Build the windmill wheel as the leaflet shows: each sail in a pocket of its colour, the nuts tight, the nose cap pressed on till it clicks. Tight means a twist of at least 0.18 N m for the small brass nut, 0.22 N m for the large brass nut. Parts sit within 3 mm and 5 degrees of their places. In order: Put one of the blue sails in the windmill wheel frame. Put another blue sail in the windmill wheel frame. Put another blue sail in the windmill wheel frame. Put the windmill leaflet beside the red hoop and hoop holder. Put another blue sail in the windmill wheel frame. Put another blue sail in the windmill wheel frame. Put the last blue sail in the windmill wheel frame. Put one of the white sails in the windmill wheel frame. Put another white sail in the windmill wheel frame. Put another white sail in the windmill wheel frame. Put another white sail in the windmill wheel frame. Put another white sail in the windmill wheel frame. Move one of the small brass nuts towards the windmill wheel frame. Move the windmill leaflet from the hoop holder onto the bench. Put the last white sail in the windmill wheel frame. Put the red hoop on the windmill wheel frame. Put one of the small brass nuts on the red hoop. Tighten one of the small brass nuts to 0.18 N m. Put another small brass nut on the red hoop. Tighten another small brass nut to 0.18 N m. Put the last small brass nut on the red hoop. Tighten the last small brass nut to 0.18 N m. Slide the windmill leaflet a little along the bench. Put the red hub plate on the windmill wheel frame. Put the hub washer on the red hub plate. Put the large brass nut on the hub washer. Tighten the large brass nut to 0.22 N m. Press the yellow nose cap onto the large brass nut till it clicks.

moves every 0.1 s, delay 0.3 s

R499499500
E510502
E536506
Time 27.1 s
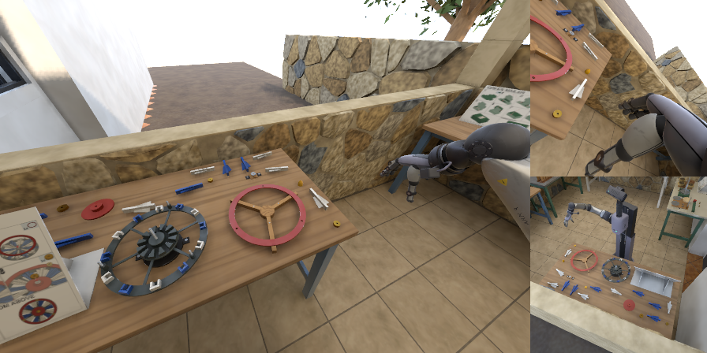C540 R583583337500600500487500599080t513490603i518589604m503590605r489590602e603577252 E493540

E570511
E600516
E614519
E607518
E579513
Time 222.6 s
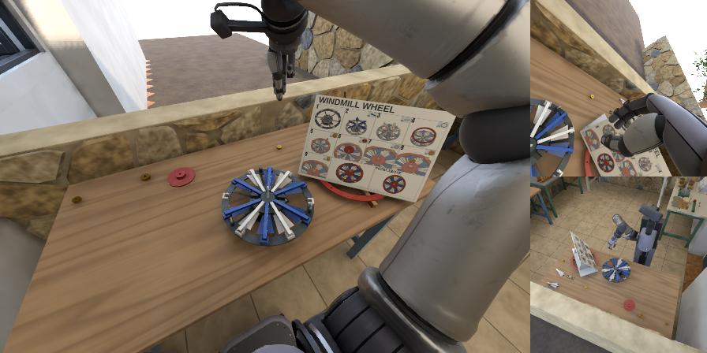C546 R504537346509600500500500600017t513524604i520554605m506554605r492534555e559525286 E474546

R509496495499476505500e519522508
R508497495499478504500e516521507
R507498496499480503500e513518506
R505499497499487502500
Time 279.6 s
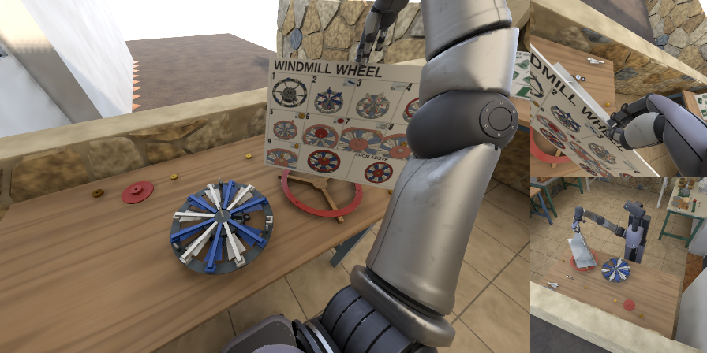C546 R548528361492597475531526591000t512534604i521544605m505544605r492536547e553531297 E474546

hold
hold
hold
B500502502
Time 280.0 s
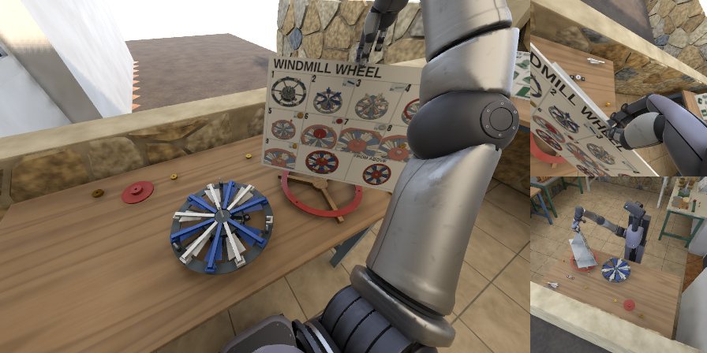C546 R548528361492597475531526591000t512534604i521543605m505544605r492536547e553531297 E474546

B502508510
Rt506531482m498484489r499501500 B503516521
B505526533
B506534544
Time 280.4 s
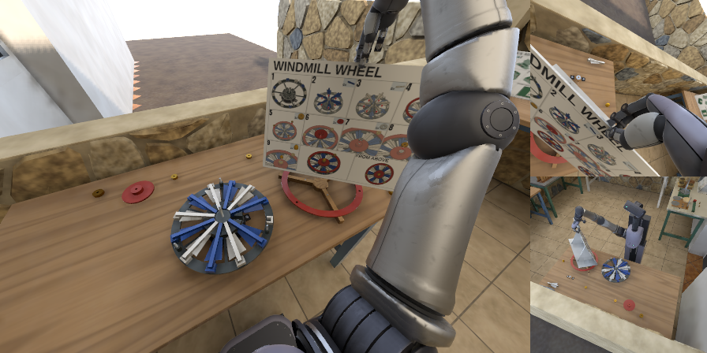C546 R548528361492597475531526591000t512534604i521544605m505544605r492536547e553531297 E474546

B507542554
B507549563
B507555570
B508559576
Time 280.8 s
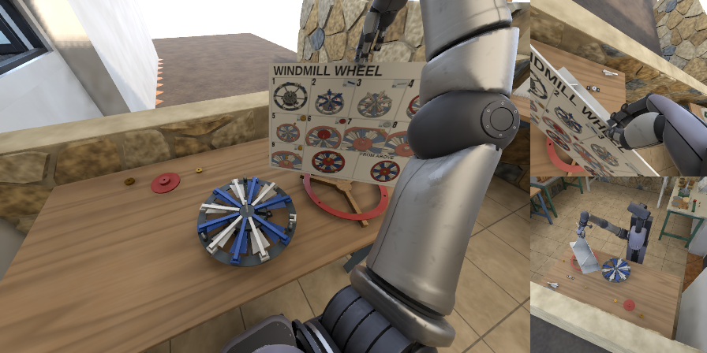C546 R547528361492597475531526591000t513534604i521544605m505544604r491536547e552531296 E474546

B508561580
B508563583
B508564583
R500498497 B508564582
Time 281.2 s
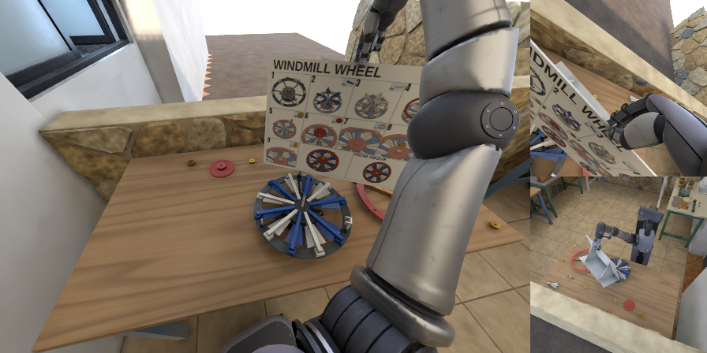C546 R548528361492597475531526591000t513534604i521544605m506544604r491537547e553531296 E474546

B508561579
B508557575
B508552568
B507547561
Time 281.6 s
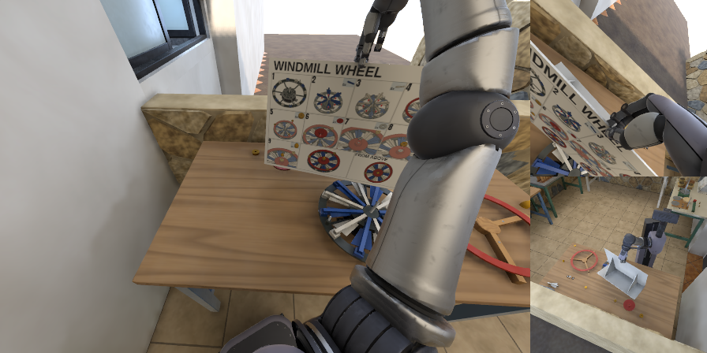C546 R548528361492597475531526591000t513534604i521543605m506544604r491537547e553531296 E474546

B506540552
B505532542
B504523530
B503515519
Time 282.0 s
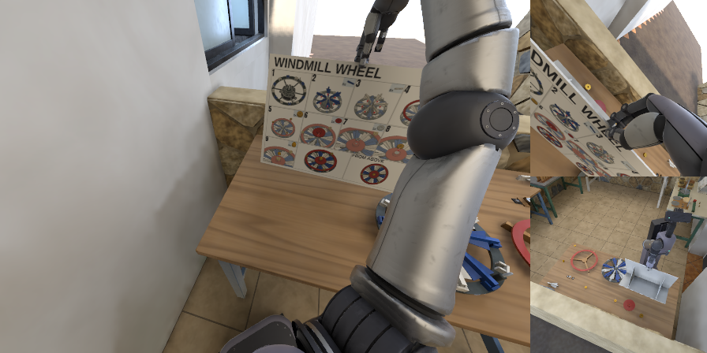C546 R548528361492597475531526591000t513534604i521543605m506544604r491537547e557531296 E474546

hold
hold
hold
hold
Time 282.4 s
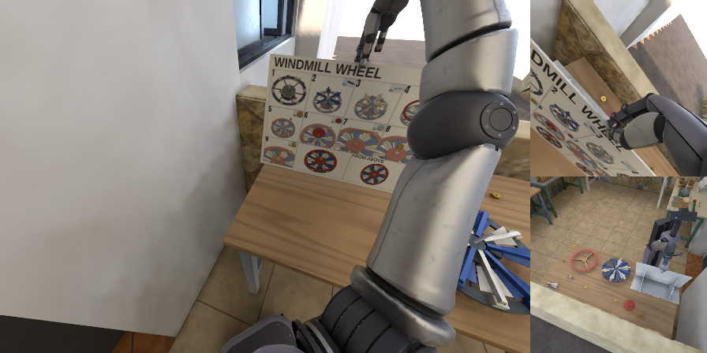C546 R548528361492597475531526591000t513534604i521543605m506544604r491537547e554531297 E474546

hold
R498499498
R501509495500501500500
R504521491
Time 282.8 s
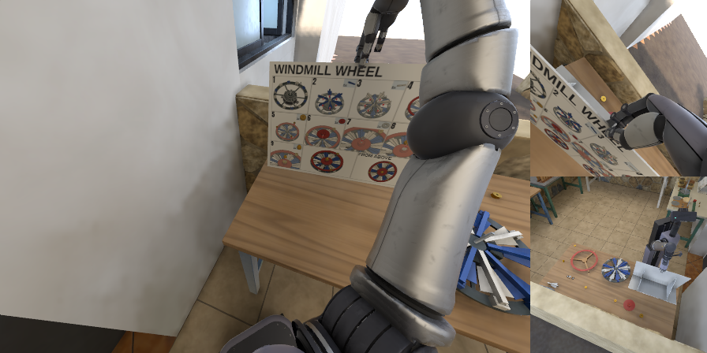C546 R548528361492597475531526591000t513534604i521544605m506544604r491537547e553531297 E474546

R504531490
R502536492500501500500
R500538495
R498539496
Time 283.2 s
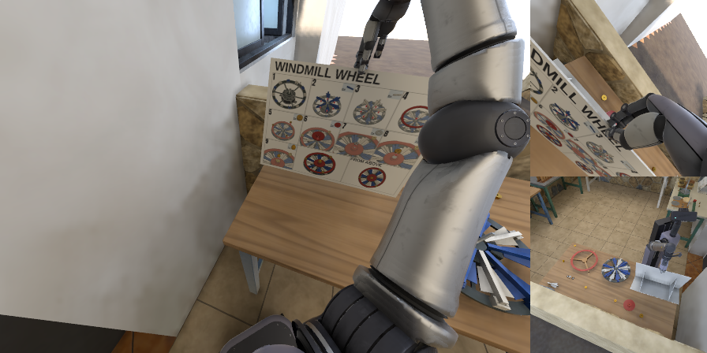C546 R549534359492597475532526591000t513534604i521543605m506544604r491537547e562535296 E474546

R499537497
R499533498
R500522499
R499511499
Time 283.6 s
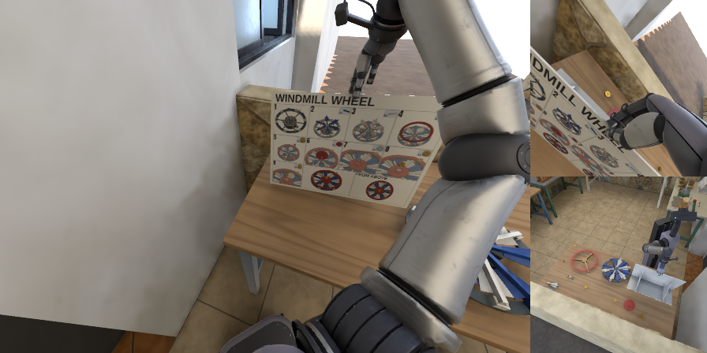C546 R549545358492597475532526591000t513534604i521544605m506544604r491537547e570542295 E474546

hold
hold
hold
Rt506532481m498485490
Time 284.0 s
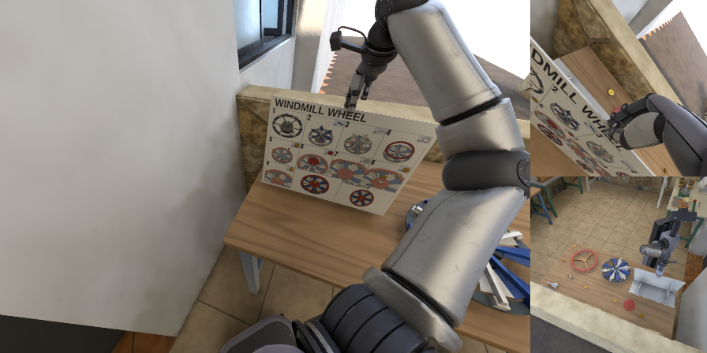C546 R549553358492597475532526591000t513534604i521543605m506544604r491537547e575548294 E474546

hold
hold
R499497499
hold
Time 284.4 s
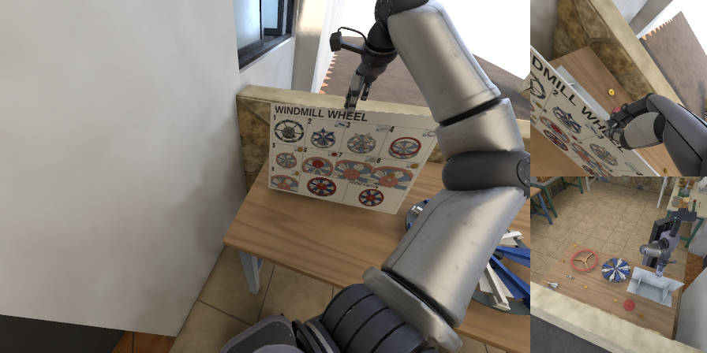C546 R549553358492597475532526591000t513534604i521543605m506544604r491537547e575548294 E474546

hold
hold
R500507499
R500517500
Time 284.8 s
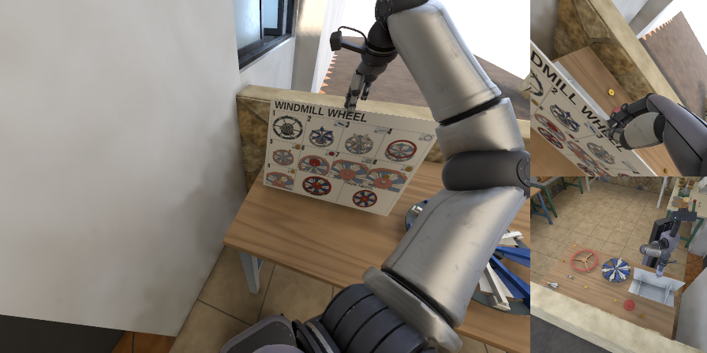C546 R549553358492597475532526591000t513534604i521544605m506544604r491537547e575548294 E474546

R500527500
R501530501
R502528506
R505524512
